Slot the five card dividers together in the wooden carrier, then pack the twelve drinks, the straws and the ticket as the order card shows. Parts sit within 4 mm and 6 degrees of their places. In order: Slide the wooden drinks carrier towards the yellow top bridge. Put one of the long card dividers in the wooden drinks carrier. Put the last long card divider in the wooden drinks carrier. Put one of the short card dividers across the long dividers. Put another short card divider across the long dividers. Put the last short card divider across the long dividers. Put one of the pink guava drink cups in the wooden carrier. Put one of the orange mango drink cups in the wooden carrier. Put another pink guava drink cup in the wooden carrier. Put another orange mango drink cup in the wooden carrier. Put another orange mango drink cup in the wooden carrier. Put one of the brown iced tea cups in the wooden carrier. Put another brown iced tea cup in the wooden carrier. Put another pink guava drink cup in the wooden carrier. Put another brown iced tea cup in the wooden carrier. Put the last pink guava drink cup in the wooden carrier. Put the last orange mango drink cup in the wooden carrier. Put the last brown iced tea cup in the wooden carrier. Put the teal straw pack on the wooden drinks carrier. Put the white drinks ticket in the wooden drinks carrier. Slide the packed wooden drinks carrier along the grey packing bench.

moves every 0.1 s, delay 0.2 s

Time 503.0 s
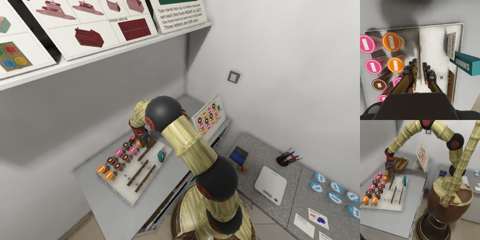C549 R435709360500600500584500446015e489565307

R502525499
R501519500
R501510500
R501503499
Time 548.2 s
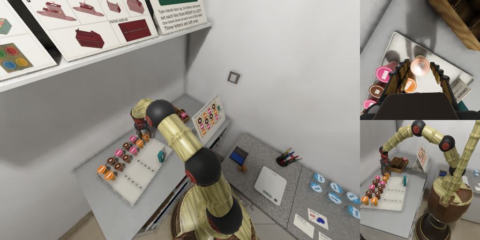C549 R429716386500600500600500502058e484581322

hold
hold
hold
hold
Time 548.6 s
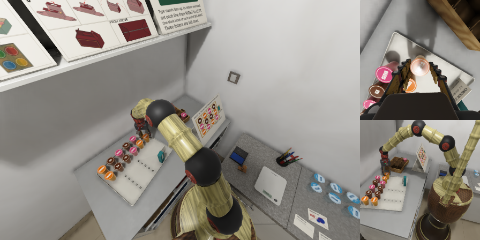C549 R429716386500600500600500502052e484581322

hold
hold
hold
R502498499
R503497499
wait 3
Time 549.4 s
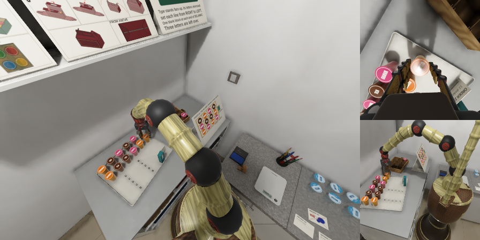C549 R429716385500600500600500502052e484581322

R500490500
R502481500
R509468502
R519463504
R533466510
